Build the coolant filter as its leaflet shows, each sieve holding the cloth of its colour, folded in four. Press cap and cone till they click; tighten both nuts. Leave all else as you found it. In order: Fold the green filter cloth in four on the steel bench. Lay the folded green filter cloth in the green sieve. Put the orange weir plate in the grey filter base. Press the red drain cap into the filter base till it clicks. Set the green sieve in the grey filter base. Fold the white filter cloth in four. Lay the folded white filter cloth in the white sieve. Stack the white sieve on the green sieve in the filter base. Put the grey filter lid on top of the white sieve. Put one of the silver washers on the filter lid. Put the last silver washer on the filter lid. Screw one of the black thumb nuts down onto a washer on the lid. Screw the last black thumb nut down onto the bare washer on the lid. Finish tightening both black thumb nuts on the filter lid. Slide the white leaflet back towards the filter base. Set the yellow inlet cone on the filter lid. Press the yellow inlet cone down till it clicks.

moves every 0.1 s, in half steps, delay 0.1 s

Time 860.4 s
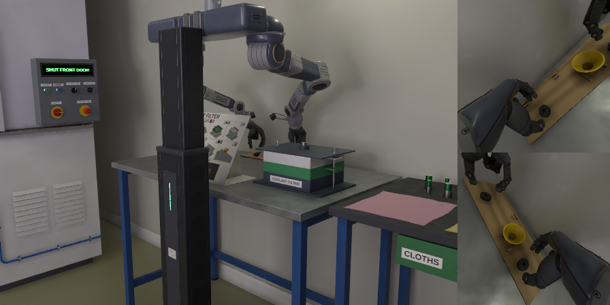C510 R576585750500600500529500596052t515513624i523580626m507580625r490541566l478540559e582498656 L534586795500600499416499446050t515486624i524421626m506421625r490460566l478461560e444507752

R500528497 L500524497
R499534494 L501530496
R501530496 L501530496
R499530494 L501528496
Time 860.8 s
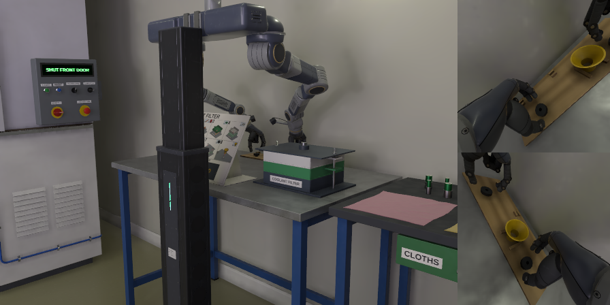C510 R576591750500600500529500596052t515513624i523580626m507580625r490541566l478540559e580502656 L534591795500600499416499446050t515486624i524421626m506421625r490460566l478461560e446509752

R499528494 L501526496
R500516497 L501516496
R500504497
hold
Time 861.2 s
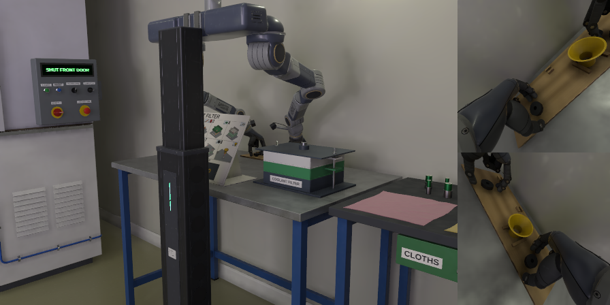C510 R576596750500600500529500596052t515513624i523580626m507580625r490541566l478540559e577506657 L534596795500600499416499446050t515486624i524421626m506421625r490460566l478461560e448513750

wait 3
L500496497
hold
hold
L499496494
hold
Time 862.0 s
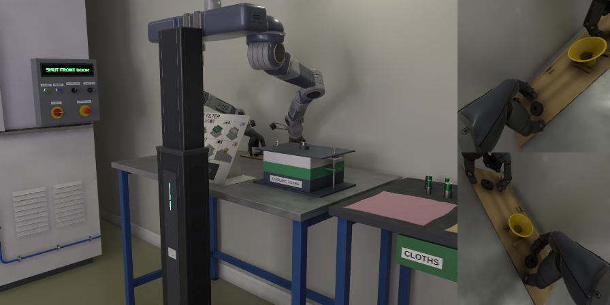C510 R576596750500600500529500596052t515513624i523580626m507580625r490541566l478540559e577506657 L534596795500600499416499446050t515486624i524421626m506421625r490460566l478461560e448513750

hold
L500500497
L498502499
hold
hold
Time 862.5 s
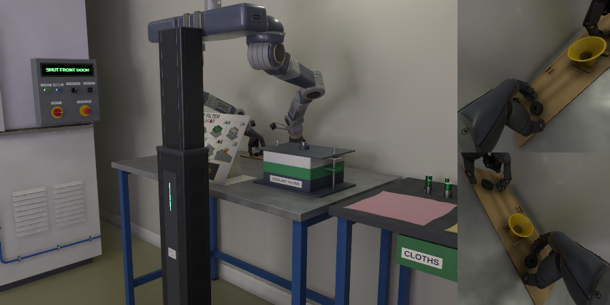C510 R576596750500600500529500596052t515513624i523580626m507580625r490541566l478540559e577506657 L534596795500600499416499446050t515486624i524421626m506421625r490460566l478461560e448513750

hold
Rt500505500i500495500m499495500 Lt500495500i500505500m500504500
hold
Rt500505500i500495500 Lt500495500i500505500m500504500
Rt500504500i500494500m500496501 Lt500496500i500506500m500504500
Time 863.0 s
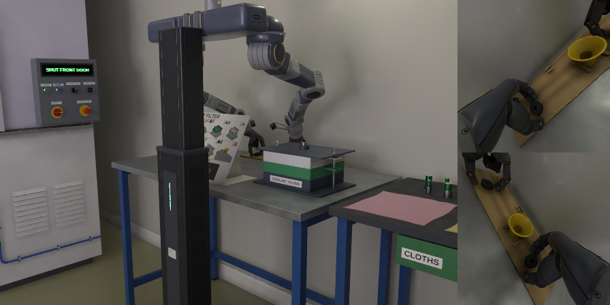C510 R576596750500600500529500596043t515517625i523575626m506576625r490541566l478540559e577506657 L534596795500600499416499446041t515481624i524426626m506425625r490460566l478461560e448513750

Rt500504500i500495500m500496501 Lt500496500i500506500m500504500
Rt500504500i500494500m500495500 Li500506500m500504500
Rt500504500i500494500m500494500 Lt500496500i500506500m500504500
Rt500505500i500494500m500494500 Lt500496500i500506500m500504500
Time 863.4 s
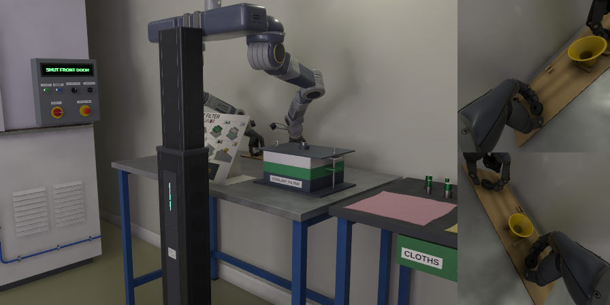C510 R576596750500600500529500596033t515522625i523568626m506570625r490541566l478540559e577506657 L534596795500600499416499446031t515477624i524433626m506430625r490460566l478461560e448513750

Rt500505500i500494500m500495500 Lt500496500i500506500m500504500
Rt500505500i500494500m500494500 Lt500501500i500501499m500504500
Rt500500499i500499500m500494500 Lm500504500
Ri500500499m500497499 Li500500499m500504500
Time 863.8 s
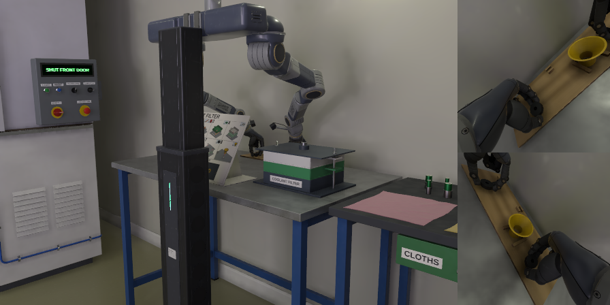C510 R576596750500600500529500596026t515524625i524565626m506564626r490541566l478540559e577506657 L534596795500600499416499446028t515477625i524435625m506435625r490460566l478461560e448513750

Rt501511498i499494498m500497498r500500499 Lm500504500
Rt501519496i499490497m500495497r500500497l501500498 Li500499500m500504500
Rt501517497i499491498m500496498 Lt500498500m501500500
Rt501517496i499490498m500494498r500500497l501501497 Lt500492499i499502500m500502499r500500499l500500499
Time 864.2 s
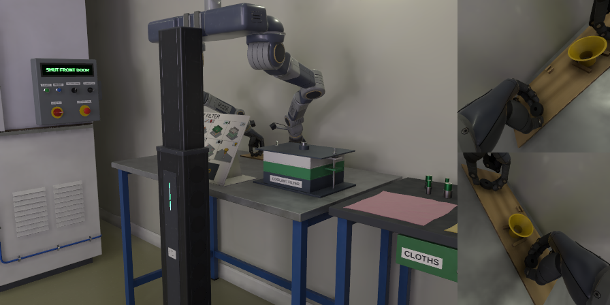C510 R576596750500600500529500596024t515525624i524564626m506564625r490541564l479540558e577506657 L534596795500600499416499446027t515478624i524435625m506438625r490460566l478461560e448513750

Ri499490497r500500497 Lt500488498i499504499m500503498r500500497l501500497
Rm500493497l500500498
Rr500500497l500500498 Lt500489498i500505499m500506498r500500497
Lt501487497i500506498m500507497r500500497l501499497
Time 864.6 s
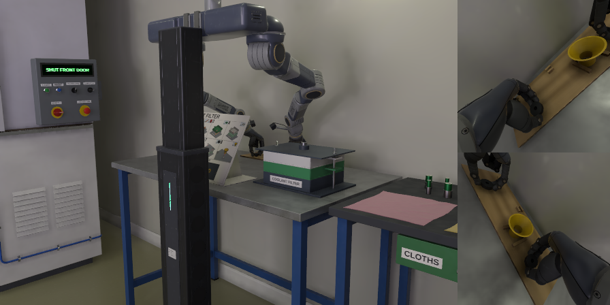C510 R576596750500600500529500596023t514526624i525564626m506564625r490541561l479540555e577506657 L534596795500600499416499446024t515475624i523435625m506437625r490460563l479461557e448513750

Rt502516496i498490497r500500497l500501498 Li499507498
Lt501485496i499508498m499509497r500500497
Rm500494498r500501498l500501498 Lr500499497l500500498
Ll500500498
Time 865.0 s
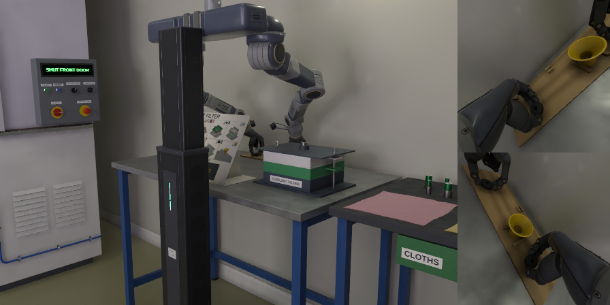C510 R576596750500600500529500596023t515526624i524564626m506564625r490541558l479541553e577506657 L534596795500600499416499446023t515474624i524436625m506438625r490460560l479460554e448513750

hold
R499490494t503517496r499501499l500500499 L501488496r500499498l500499498e503490505
R499474494e509480502 L501474496e497482508
R500464497 L500464497e494480508
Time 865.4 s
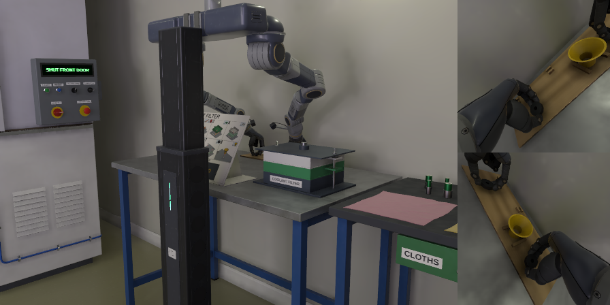C510 R576595750500600500529500596023t515526625i524564626m507564625r490542557l478542552e578506657 L534595795500600499416499446023t515475624i524436625m506438625r490459557l479459552e447512751

R500460497 L498462496r499499499l500499499
R498462496 L499462494
R498462496 L500460497
R498470496 L500470497
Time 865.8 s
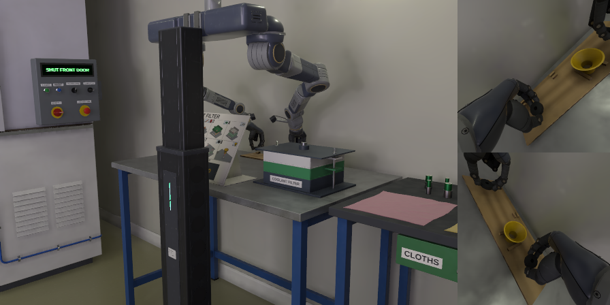C510 R576586750500600500529500596023t515525625i524564626m507564625r490542557l478541551e582499656 L534586795500600499416499446023t515475624i524436625m506438625r490458556l478458551e444507752

R498484496 L500484497
hold
hold
hold
R505476474500498500500 L506482479500504500500
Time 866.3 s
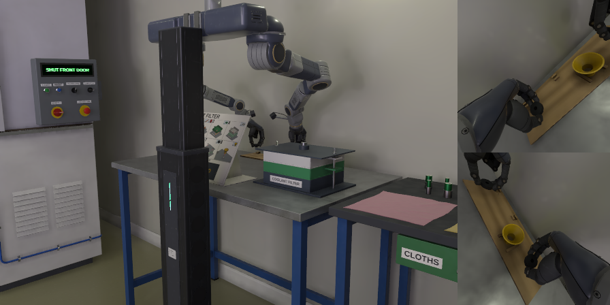C510 R576584750500600500529500596023t515525625i524564626m507564625r490542557l478541551e582498655 L534584795500600499416499446023t515475624i524436625m506438625r490458556l478458551e444506753

R511452450500496500500e545460459 L511464463501510498500
R516444441500494500500i498489497r500501499e548454451 L512454456501512498500
R513446441500494500500t503520494i498488496m499493497e541458451 L510454455500512500500e494474508
R512446443500494500500t503522494i497487496m499492497e537460450 L512456456500512500500
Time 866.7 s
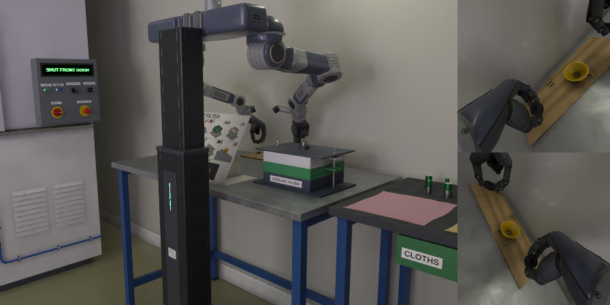C510 R578575741500600500526500597023t515526625i524564626m507564625r490543556l478541551e590491648 L536577788500600500412500452023t515475624i524436625m506438625r490458556l478458551e441503753

R512448443499494502500t503523493i497486495e532460449 L512458456500512500500
R515458435499494502500m500492497e531468441 L515464445499512502500
R517468427500492500500e530472432 L519470431499512502500
R518474422500492500500e526472431 L522472423500514500500e505494504
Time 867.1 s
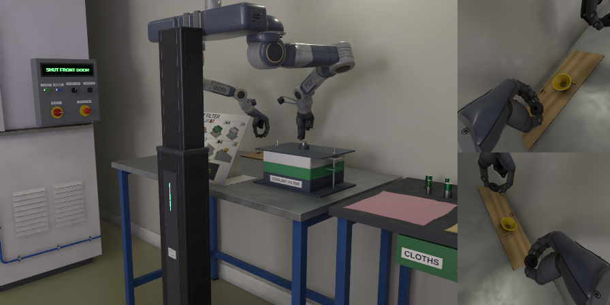C510 R582565728500600500522500598023t516526624i523564626m506563625r490543556l478542551e598482635 L539569778500600499408499460023t515475624i524436625m506438625r490458556l478458551e440498754

R519476421499494502500e520470432 L522472423500514500500e509494505
R520474422499494502500e516468431 L521472425500512500500e515490507
R519474424500494500500e510468429 L521472425500512500500e518490506
R516476424500494500500e507468429 L521472425500512500500e522492507
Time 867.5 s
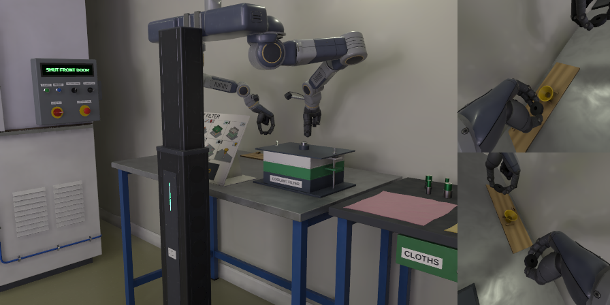C510 R586559711500600501517499599023t516526624i523564626m506563625r490543556l478542551e603475619 L544563761500600500405500469023t515475624i524436625m506438625r490458556l478458551e441496755

R516476424499494502500t502519494i499488496m500494497 L522472426500512500500e525494507
R519474424497494500500t502521494i498487496m500493498 L522472426500514500500e528494507
R519474424500494500500t502522493i498486495m500492497 L521474425500514500500e531496506
R516476424500494500500e488480422 L521474425498512499500e535492507
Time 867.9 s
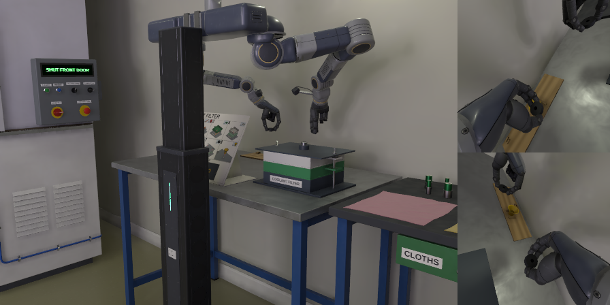C510 R590554695500600500512500599023t516526624i524564626m506563625r490543556l478542551e603467603 L549557745500600500402500479023t515475624i524436625m506438625r490458556l478458551e446494756

R516476424499494502500t502520494i498487496m500493497e485502412 L520472426498512499500
R518474425499492502500t502522494i498486496m499492497e480508408 L520472426500512500500
R516474424500492500500e473502415 L521472425500512500500
R516476424500494500500t502522493i498486495 L520474426499512502500
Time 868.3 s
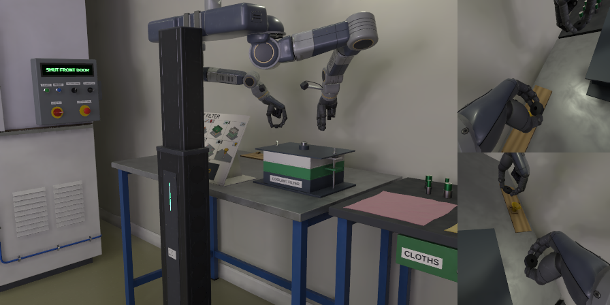C510 R595548678500600500507500600023t515526624i524564626m506563625r490543556l478542551e599465583 L554551729500600500401500488023t515475624i524436625m506438625r490458556l478458551e454492758

R515476428498494499500m500492497 L517474427500512500500
R503486444498494499500 L505486428500512500500
R492496458499496502500 L493496431500510500500
R486500466499496502500t502519495i498487496m500494498e482504471 L486502433500510500500
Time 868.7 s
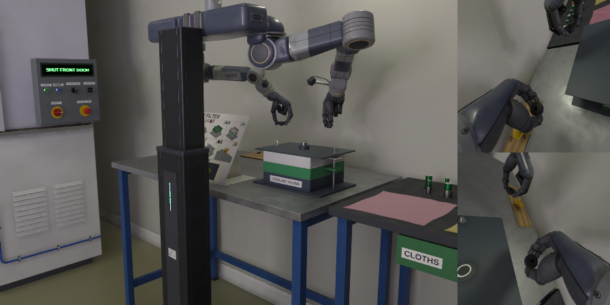C510 R597545664500600500503500600023t515526624i524564626m506563625r490543556l478542551e592466566 L556547713500600500400500497023t515475624i524436625m506438625r490458556l478458551e464492758

R485500470t502516496i498489497m500495498 L486502440500508500500
R489500481 L491502463
L495500486500502500500
hold
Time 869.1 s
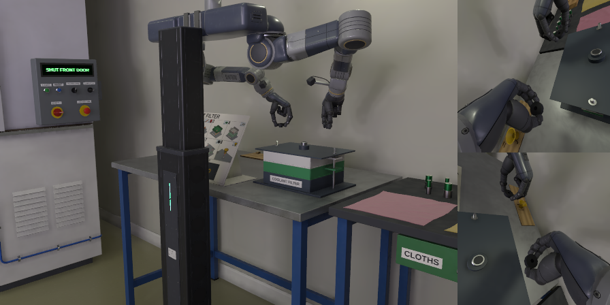C510 R595545659500600500502500600023t515526624i524564626m506563625r490543556l478542551e588467561 L554548702500600500400500501023t515475624i524436625m506438625r490458556l478458551e470494757

hold
hold
hold
L494500501
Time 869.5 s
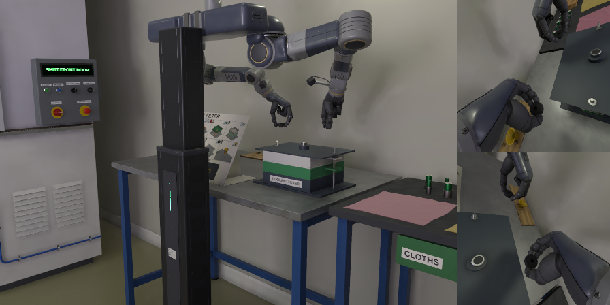C510 R595545659500600500502500600023t515526624i524564626m506563625r490543556l478542551e588467561 L555548703499600500400499502023t515475624i524436625m506438625r490458556l478458551e470494757

R494500501
hold
L497500500
hold
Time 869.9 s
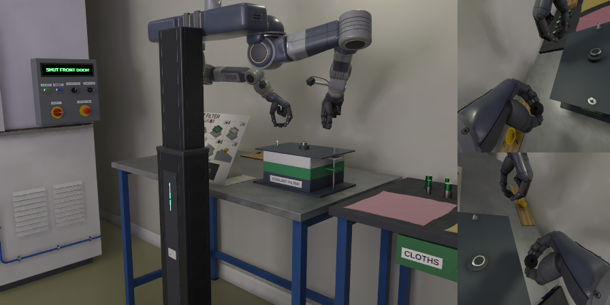C510 R594545659500600500502500600023t515526624i524564626m506563625r490543556l478542551e588467561 L554548703500600500400500502023t515475624i524436625m506438625r490458556l478458551e469494757

hold
R492498484 L492500471500504500500e517500498
R488498470500498500500 L487502442500508500500e532506495
R484500465500496500500 L486502430500510500500e540510491
R484500465 L486502430500510500500e543512488
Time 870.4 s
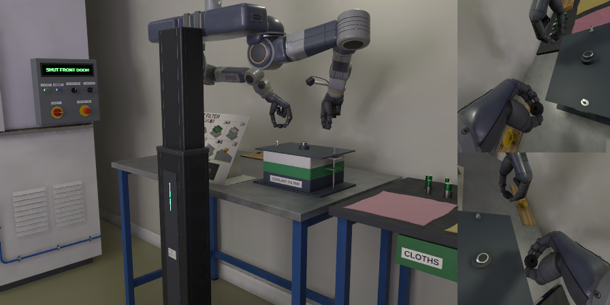C510 R593545656500600500501500600023t515526624i524564626m506563625r490543556l478542551e586467558 L553548697499600500400500505023t515475624i524436625m506438625r490458556l478458551e473494756

R486500466500498500500 L486502430500508500500e547512486
R486500469500496500500 L486504436500508500500
R488504483 L487510455
R492506497 L488516473
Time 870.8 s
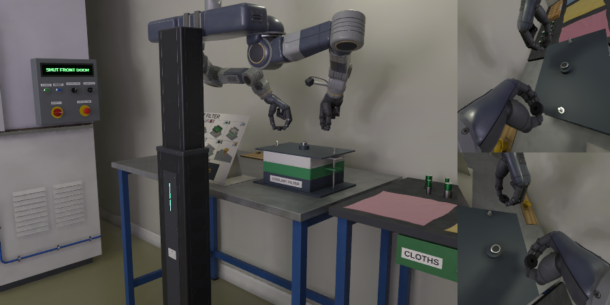C510 R591545649500600500498500600023t515526624i524564626m506563625r490543556l478542551e579469551 L551549682499600500401499512023t515475624i524436625m506438625r490458556l478458551e483497753

R493506502 L489520481
R493506502 L488520483
R493506502 L486520482
R493506502 L489518481
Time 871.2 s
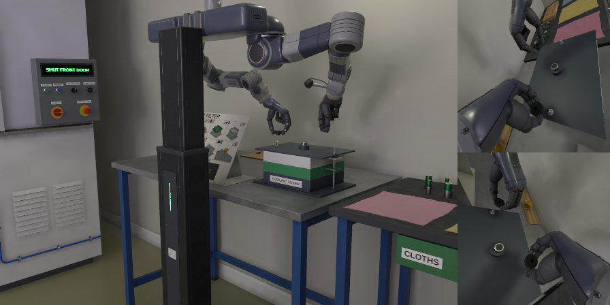C510 R590547648500600500498500600023t515526624i524564626m506563625r490543556l478542551e579469551 L549553677499600500401499512023t515475624i524436625m506438625r490458556l478458551e486501750

L491510488
hold
hold
hold
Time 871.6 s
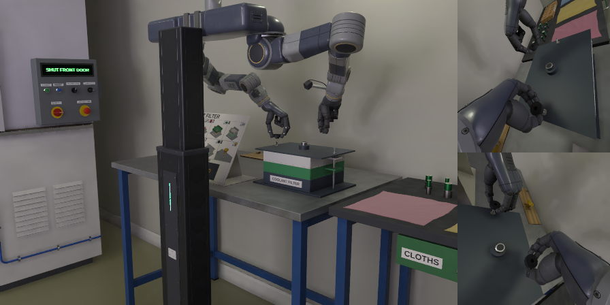C510 R589548649500600500498500600023t515526624i524564626m506563625r490543556l478542551e580470551 L547556674499600500401499512023t515475624i524436625m506438625r490458556l478458551e487504749

L497504500
L499508502
L498508503
L496506502
L497504500
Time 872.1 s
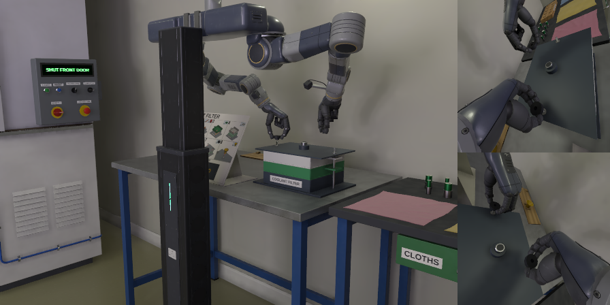C510 R589548649500600500498500600023t515526624i524564626m506563625r490543556l478542551e580470551 L547558675499600500401499512023t515475624i524436625m506438625r490458556l478458551e486505749

hold
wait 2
L497500500
L497502500
Rt502516496i498488496m500496498
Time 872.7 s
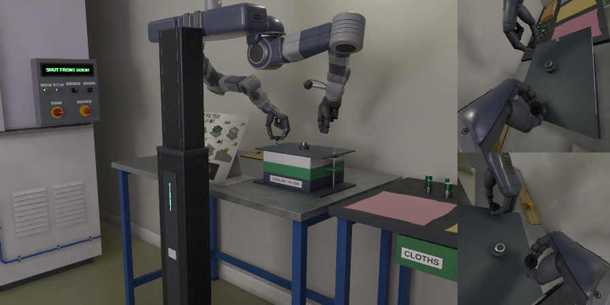C510 R589548649500600500498500600023t515526624i524564626m506563625r490543556l478542551e580470551 L547558675499600500401499512023t515475624i524436625m506438625r490458556l478458551e486505749

L496502499
L496504499
hold
L497502500
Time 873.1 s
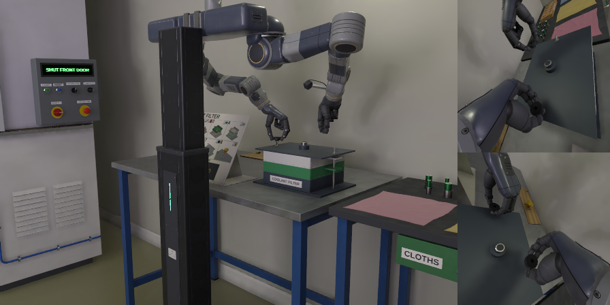C510 R589548649500600500498500600023t515526624i524564626m506564625r490543556l478542551e580470551 L547559675499600500401499512023t515475624i524436625m506438625r490458556l478458551e486506749

L497502500i498508498r500499499
hold
hold
L497500500e500494503
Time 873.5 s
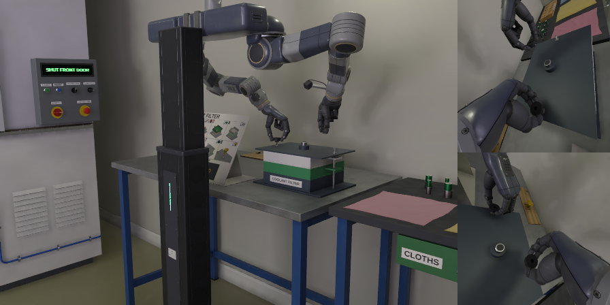C510 R589548649500600500498500600023t515526624i524564626m506564625r490543556l478542551e580470551 L547559675499600500401499512023t515475624i523436625m506438625r490457556l478458551e486506749

L497502500e500494503
L497502500
L497502500
L497502500
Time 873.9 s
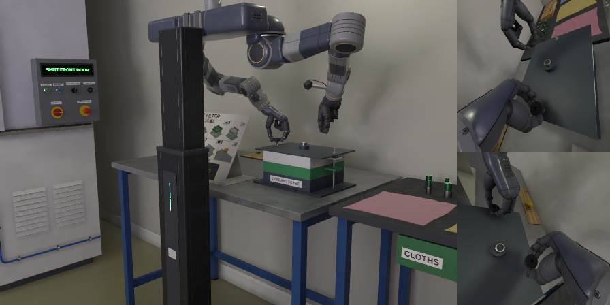C510 R589548649500600500498500600023t515526624i524564626m506564625r490543556l478542551e580470551 L547560675499600500401499512023t515475624i523436625m505438625r490457556l478458551e486505749

hold
hold
L497500500
L497502500
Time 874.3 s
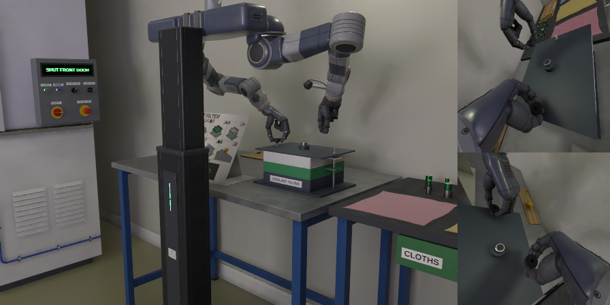C510 R589548649500600500498500600023t515526624i524564626m506564625r490543556l478542551e580470551 L547560675499600500401499512023t515475624i523436625m505438625r490457556l478458551e486505749

hold
L497502500
hold
hold
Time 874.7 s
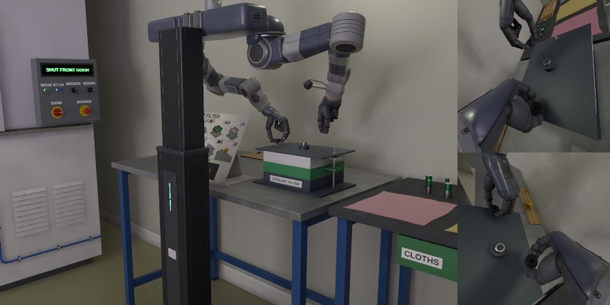C510 R589548649500600500498500600023t515526624i524564626m506564625r490543556l478542551e580470551 L547561675499600500401499512023t515475624i523436625m506438625r490457556l478458551e486506749

Lt500485497m501508497
hold
hold
L497502500
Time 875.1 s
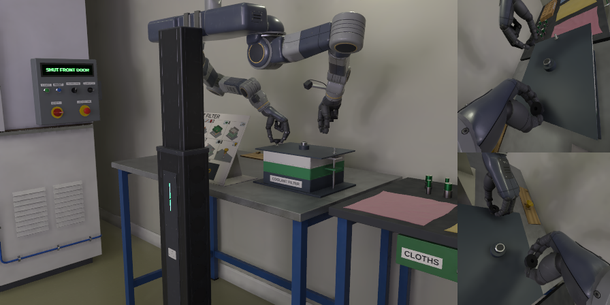C510 R589548649500600500498500600023t515526624i524564626m506564625r490543556l478542551e580470551 L547561675499600500401499512023t515475625i523436625m507438625r490457556l478458551e486506749

hold
L496502499
L496502499
hold
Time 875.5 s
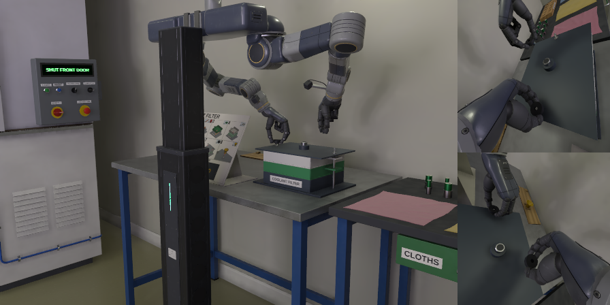C510 R589548649500600500498500600023t515526624i524564626m506564625r490543556l478542551e580470551 L547562675499600500401499512023t515475625i523436625m507438625r490457556l478458551e485506749

Lt500484495
hold
R496498499m500497499 Lt500484496m499509496
L496500502
hold
L497502500t501483496i499509497
L497504500t501481495i499510497m499510496
L496504502t501479494i499511497m499511495
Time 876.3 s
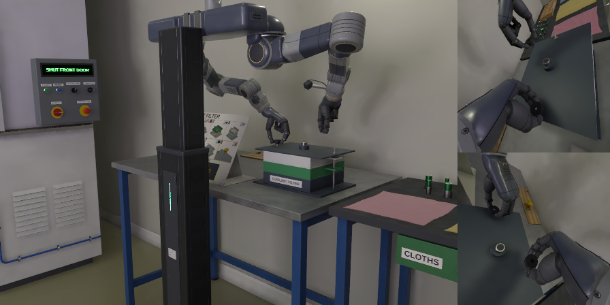C510 R589548649500600500498500600023t515526624i524564626m506564625r490543556l478542551e580470551 L547562675499600500401500512023t515475624i523436625m506438625r490457556l478458551e485506749

hold
hold
L497504500500516500500
L497504500500532500500
L496504502500536500500e494456518
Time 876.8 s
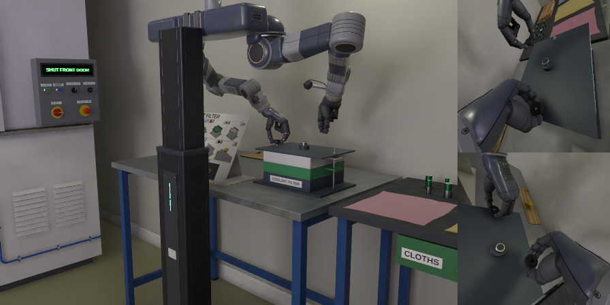C510 R589548649500600500498500600023t515526624i524564626m506564625r490543556l478542551e580470551 L547562675500600500401500517022t515475624i523437625m506439625r490457556l478458551e485505749

L494504501500536500500
L496504499500538500500
L496504499500538500500
L494504501500536500500
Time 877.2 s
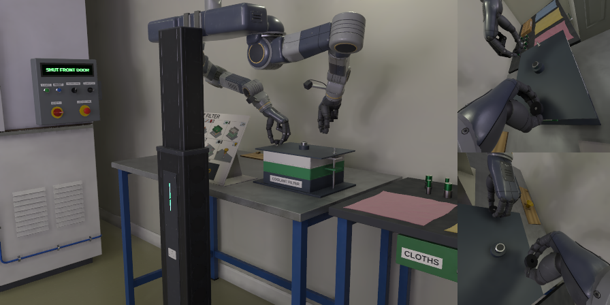C510 R589548649500600500498500600023t515526624i524564626m506564625r490543556l478542551e580470551 L548562674500600500410500543022t515474624i523436625m506439625r490457556l478458551e484495753

L494504501500536500500e521436499
L494504501500538500500
L494504501499538502500
L496504502500536500500
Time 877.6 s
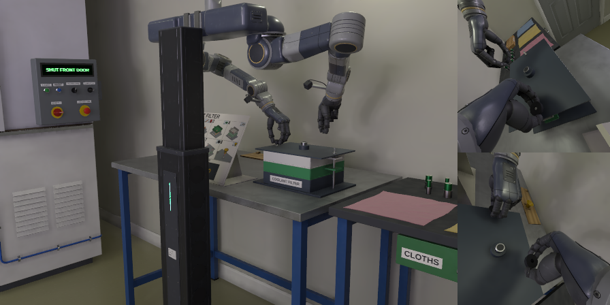C510 R589548649500600500498500600023t515526624i524564626m506564625r490543556l478542551e580470551 L547562674500600500425500567022t515474624i523436625m506439625r490457556l478458551e488482753

L496504502500534500500
L496504502500522500500
Le500506500
Re503494505 L496504502
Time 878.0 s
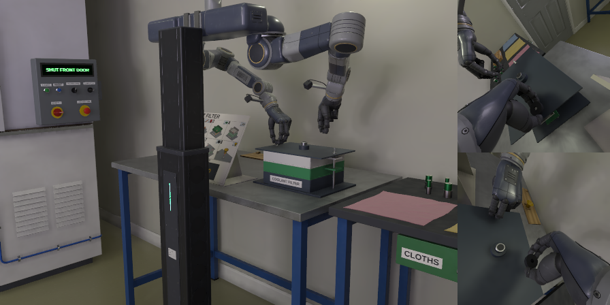C510 R589548648500600500498500600023t515526624i524564626m506564625r490543556l478542551e580470551 L548562674500600500442500582022t515474624i523436625m506439625r490457556l478458551e491477752

hold
hold
L496504502500514500500
L496504502500528500500t502479494i498511496m500510496
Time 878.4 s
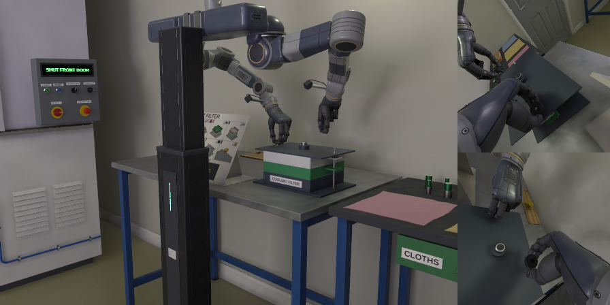C510 R589548649500600500498500600023t515526624i524564626m506564625r490543556l478542551e580469551 L548562674500600500444500583022t515474624i523436625m506439625r490457556l478458551e491478752

L494504501500534500500
L494504501500536500500
L494504501500536500500e507530495
L494504501500536500500
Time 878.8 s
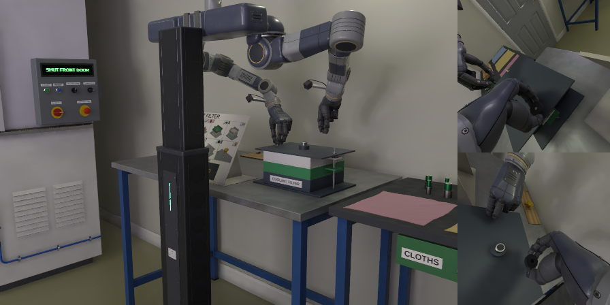C510 R589548649500600500498500600023t515526624i524564626m506564625r490543556l478542551e580469551 L547562674500600500463500593022t515474624i523436625m506439625r490457556l478458551e490485752

L494504501500534500500
L494504501500534500500
L494504501500536500500
L494504501500536500500
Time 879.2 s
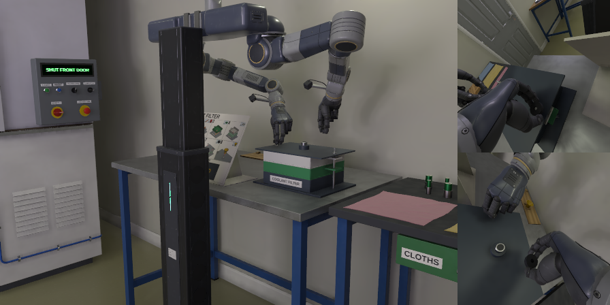C510 R589548649500600500498500600023t515526624i524564626m506564625r490543556l478542551e580469551 L547562674500600500488500599022t515474624i523436625m506439625r490457556l478458551e493490750

L494504501500534500500e524508486
L494502501500534500500
L494502501500536500500
L494504501500534500500
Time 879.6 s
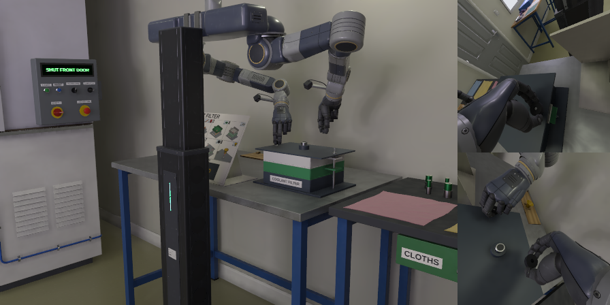C510 R589548649500600500498500600023t515526624i524564626m506564625r490543556l478542551e580469551 L547562674500600500514500599022t515474624i523436625m506439625r490457556l478458551e497492747

L496504502500520500500
hold
hold
L493504502500516500500e516496490
